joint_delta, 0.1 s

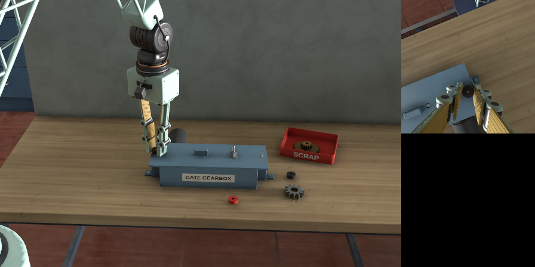R joints 33 32 123 0 25 -4, 550 -342 101, 0 0 -100, 49 87 0, 25. Torso joints 150. Base. Camera -731 -521 884, 87 3 -50, 4 -100 1

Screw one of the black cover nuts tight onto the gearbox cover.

R500500500501500709490 B500500500
